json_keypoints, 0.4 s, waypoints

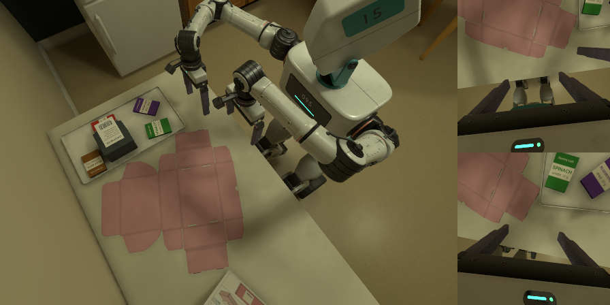R 412 -288 902, 10 21 -97, -3 -98 -21, 128. L 368 -59 1007, 0 0 -100, 0 -100 0, 128. Base. Camera 654 265 1808, -22 -31 -92, -83 56 1
{"right": {"points": [401.0, -313.1, 1019.1, 414.7, -216.1, 917.6, 410.1, -360.8, 886.7]}, "left": {"points": [367.9, -58.5, 1127.0, 367.9, -132.5, 1007.0, 367.9, 15.5, 1007.0]}, "base": [0.0, 0.0, 0.000]}

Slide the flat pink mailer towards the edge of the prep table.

{"right": {"points": [415.3, -276.0, 1046.5, 436.3, -201.1, 929.0, 436.3, -349.1, 927.8]}, "left": {"points": [367.8, -58.4, 1126.8, 367.8, -132.4, 1006.8, 367.8, 15.6, 1006.7]}, "base": [-0.1, 0.0, 0.000]}
